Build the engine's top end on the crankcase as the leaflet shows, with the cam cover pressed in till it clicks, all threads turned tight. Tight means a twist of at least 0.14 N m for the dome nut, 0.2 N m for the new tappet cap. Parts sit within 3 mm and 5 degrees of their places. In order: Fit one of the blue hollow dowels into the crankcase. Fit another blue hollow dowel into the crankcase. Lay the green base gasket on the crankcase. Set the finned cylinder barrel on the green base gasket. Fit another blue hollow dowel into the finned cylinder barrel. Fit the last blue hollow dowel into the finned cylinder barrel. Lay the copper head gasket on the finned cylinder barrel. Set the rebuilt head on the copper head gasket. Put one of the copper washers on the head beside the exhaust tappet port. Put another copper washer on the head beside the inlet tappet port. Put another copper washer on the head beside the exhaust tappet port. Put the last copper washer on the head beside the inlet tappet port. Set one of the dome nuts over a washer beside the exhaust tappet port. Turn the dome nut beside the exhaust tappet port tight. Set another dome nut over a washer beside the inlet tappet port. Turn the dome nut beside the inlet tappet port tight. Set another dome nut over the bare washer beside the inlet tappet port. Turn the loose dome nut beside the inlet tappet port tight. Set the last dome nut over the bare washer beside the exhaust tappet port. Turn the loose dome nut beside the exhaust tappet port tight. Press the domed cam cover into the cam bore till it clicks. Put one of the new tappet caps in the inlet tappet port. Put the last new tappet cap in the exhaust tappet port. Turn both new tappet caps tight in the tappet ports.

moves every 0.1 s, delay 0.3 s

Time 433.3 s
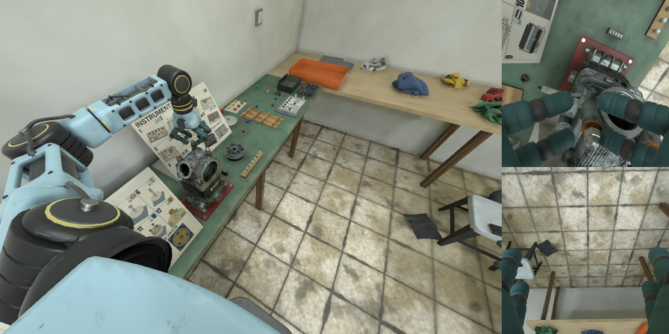C549 R617581266518594529415500553112t519434631i519566631m481566631r481434631e610548175 L446610378500600500599500485017t519517609i519483609m481483609r481519610e401561316 E531549

L504500512
L503500513m500502499
L495500510m500503499
L486499505m500504498
L485499497
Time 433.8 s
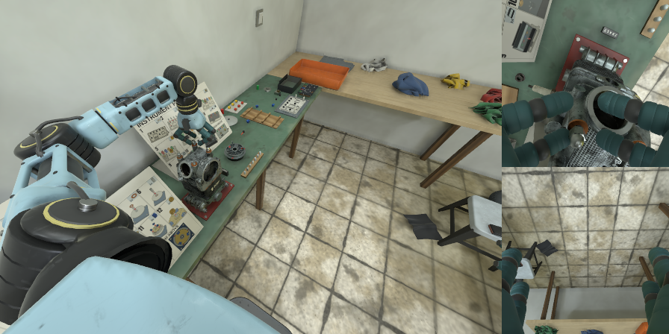C549 R617581266518594529415500553112t519434631i519566631m481566631r481434631e611547176 L450610379500600500599500485017t519517609i519483609m481480610r481517609e404564319 E531549

L490499490m500501500
L495499485
L497499485
L505499487m500499500
L514499492
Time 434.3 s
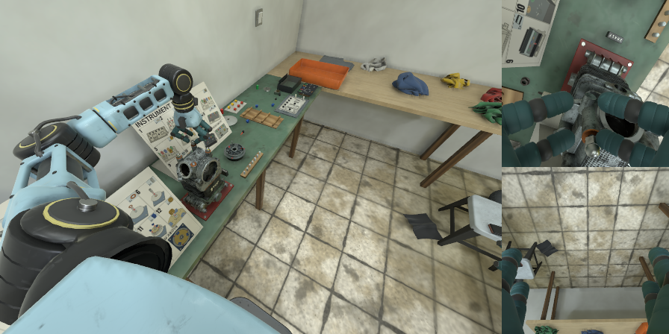C549 R617581266518594529415500553112t519434631i519566631m481566631r481434631e611548175 L447610380500600500599500485017t519517609i519483609m481484609r481518609e403563318 E531549

L514500501
L508500509
L504500513
L503500513
L495500510m500503499
